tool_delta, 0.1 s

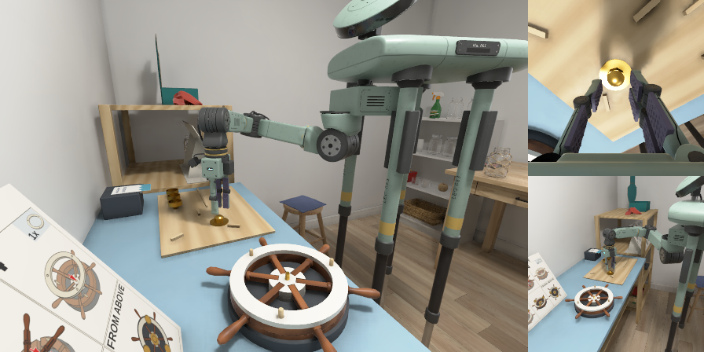R -134 280 665, 0 100 0, 26 0 97, 38. Base. Camera 1144, 0 28 96, 100 0 0

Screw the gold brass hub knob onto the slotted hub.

R500500503500500491500 B500500500
